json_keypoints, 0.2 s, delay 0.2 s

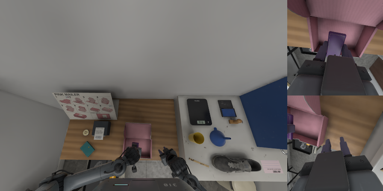R 117 -134 920, 24 21 -95, 41 -91 -9, 32. L 124 64 905, 3 2 -100, -9 -100 -2, 49. Base. Head 0 69. Camera 216 0 1747, 36 0 -93, 0 -100 0
{"right": {"points": [88.1, -159.2, 1034.1, 106.8, -110.4, 922.9, 128.1, -157.6, 918.0]}, "left": {"points": [119.6, 62.3, 1024.9, 120.5, 29.7, 904.3, 126.7, 98.5, 905.6]}, "base": [0.0, 0.0, 0.000], "head": [-0.001, 1.200]}

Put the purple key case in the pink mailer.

{"right": {"points": [88.4, -159.1, 1034.2, 107.1, -110.2, 923.1, 128.4, -157.4, 918.1]}, "left": {"points": [120.0, 3.9, 1024.6, 121.0, -26.7, 904.4, 124.6, 36.4, 904.9]}, "base": [0.0, -0.1, 0.000], "head": [0.000, 1.200]}
